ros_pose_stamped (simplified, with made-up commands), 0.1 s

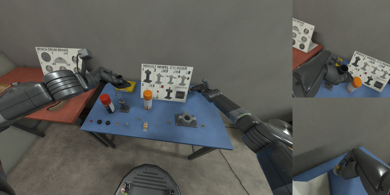R 771 -290 38, 48 56 -67, 76 -65 0, 2, tips 15 32 125, 16 55 127, 6 43 74, -10 40 66, -22 39 59. L 509 191 315, 44 -63 -64, -82 -57 0, 15, tips 15 -25 124, 15 -65 125, 6 -45 63, -10 -43 56, -22 -42 51. Base. Head 7 40. Camera 161 10 612, 63 9 -77, 12 -99 -2
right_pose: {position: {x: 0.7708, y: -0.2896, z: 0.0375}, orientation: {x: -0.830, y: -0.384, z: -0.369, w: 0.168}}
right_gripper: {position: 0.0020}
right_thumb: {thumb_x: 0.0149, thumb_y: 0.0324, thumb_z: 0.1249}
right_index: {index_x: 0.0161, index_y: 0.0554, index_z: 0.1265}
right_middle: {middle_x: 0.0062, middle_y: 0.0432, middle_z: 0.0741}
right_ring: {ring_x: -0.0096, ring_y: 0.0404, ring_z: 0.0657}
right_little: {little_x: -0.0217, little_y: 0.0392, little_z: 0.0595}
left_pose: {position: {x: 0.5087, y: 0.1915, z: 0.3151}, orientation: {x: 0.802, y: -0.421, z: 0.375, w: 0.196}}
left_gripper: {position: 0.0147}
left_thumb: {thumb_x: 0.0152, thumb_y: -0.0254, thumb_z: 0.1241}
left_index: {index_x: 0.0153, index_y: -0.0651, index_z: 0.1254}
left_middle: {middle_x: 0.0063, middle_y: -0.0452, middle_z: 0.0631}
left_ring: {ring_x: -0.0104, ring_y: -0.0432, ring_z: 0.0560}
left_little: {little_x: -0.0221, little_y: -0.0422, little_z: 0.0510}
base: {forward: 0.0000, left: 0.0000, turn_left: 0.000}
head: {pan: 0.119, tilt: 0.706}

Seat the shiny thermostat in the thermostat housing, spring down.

right_pose: {position: {x: 0.7707, y: -0.2896, z: 0.0372}, orientation: {x: -0.830, y: -0.383, z: -0.369, w: 0.168}}
right_gripper: {position: 0.0000}
right_thumb: {thumb_x: 0.0159, thumb_y: 0.0413, thumb_z: 0.1219}
right_index: {index_x: 0.0181, index_y: 0.0454, index_z: 0.1225}
right_middle: {middle_x: 0.0062, middle_y: 0.0432, middle_z: 0.0731}
right_ring: {ring_x: -0.0097, ring_y: 0.0403, ring_z: 0.0651}
right_little: {little_x: -0.0213, little_y: 0.0393, little_z: 0.0589}
left_pose: {position: {x: 0.5088, y: 0.1914, z: 0.3150}, orientation: {x: 0.802, y: -0.421, z: 0.375, w: 0.196}}
left_gripper: {position: 0.0000}
left_thumb: {thumb_x: 0.0181, thumb_y: -0.0533, thumb_z: 0.1142}
left_index: {index_x: 0.0198, index_y: -0.0386, index_z: 0.1151}
left_middle: {middle_x: 0.0062, middle_y: -0.0444, middle_z: 0.0637}
left_ring: {ring_x: -0.0107, ring_y: -0.0427, ring_z: 0.0555}
left_little: {little_x: -0.0217, little_y: -0.0422, little_z: 0.0510}
head: {pan: 0.116, tilt: 0.707}
